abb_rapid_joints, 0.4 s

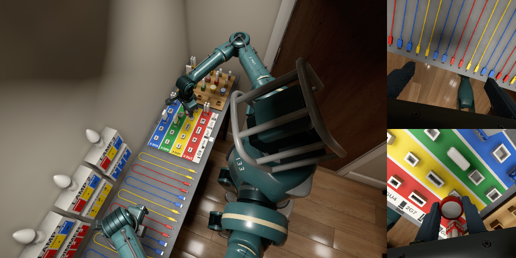R joints 96 61 -102 118 89 -83 7, 394 -254 108, 0 -1 -100, 77 -64 0, 33. L joints -26 126 29 114 119 -76 37, 394 314 233, 0 0 -100, 0 -100 0, 110. Torso joints 418. Base. Camera 169 322 1045, 16 -46 -87, -96 -27 -4
T_ROB_R: MoveAbsJ [96.0,61.1,-102.3,118.4,89.1,-82.9,6.9], vmax, fine, tool0;
T_ROB_R: g_MoveTo 33.3;
T_ROB_L: MoveAbsJ [-26.1,125.6,28.7,113.6,118.6,-76.0,36.8], vmax, fine, tool0;
T_ROB_L: g_MoveTo 110.0;
Set_torso [418.0];
Set_base [0.0,0.0,0.0];

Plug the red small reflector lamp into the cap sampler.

T_ROB_R: MoveAbsJ [94.4,54.9,-102.4,124.6,87.3,-81.6,2.2], vmax, fine, tool0;
T_ROB_R: g_MoveTo 0.0;
T_ROB_L: MoveAbsJ [-26.0,125.6,28.8,113.4,118.8,-76.2,36.7], vmax, fine, tool0;
Set_torso [416.8];
Set_base [-0.1,0.1,0.0];
